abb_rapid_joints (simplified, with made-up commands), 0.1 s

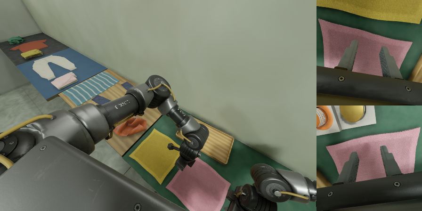R joints 66 37 -117 128 -67 -40 104, 285 -249 108, 0 0 -100, -95 30 0, 42. L joints 77 -7 -122 96 -62 -16 85, 363 -3 108, 0 0 -100, 95 -30 0, 42. Torso joints 921. Base. Head 25 48. Camera 121 33 815, 61 28 -75, 42 -91 0
T_ROB_R: MoveAbsJ [66.3,36.9,-116.8,127.5,-67.2,-39.7,104.4], v10, fine, tool0;
T_ROB_R: g_MoveTo 41.6;
T_ROB_L: MoveAbsJ [76.8,-6.7,-121.5,96.3,-61.7,-16.0,85.1], v10, fine, tool0;
T_ROB_L: g_MoveTo 41.6;
Set_torso [921.5];
Set_base [0.0,0.0,0.0];
Set_head [24.6,48.2];

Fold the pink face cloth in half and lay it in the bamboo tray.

T_ROB_R: MoveAbsJ [59.9,35.9,-115.3,117.1,-59.7,-40.5,93.3], v500, fine, tool0;
T_ROB_L: MoveAbsJ [69.9,-9.4,-123.1,85.1,-58.6,-17.6,77.5], v500, fine, tool0;
